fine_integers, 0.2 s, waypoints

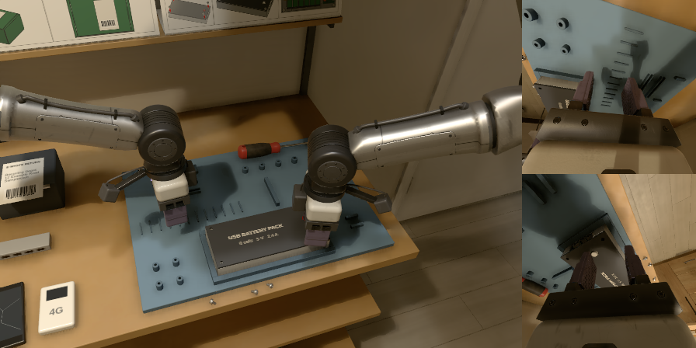R -72 -60 80, 1 1 -100, -94 35 0, 47. L 46 177 80, 0 -2 -100, 100 6 0, 47. Base. Camera -503 213 688, 67 -25 -69, -31 -95 4
-7151,-6003,7999,-17912,25673,103,4694,4590,17721,8023,21477,22768,-209,4665,0,0,0

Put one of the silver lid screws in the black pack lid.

-12150,996,7845,-11504,29213,41,2994,14389,21259,8033,20845,23439,-63,2965,-68,-70,4
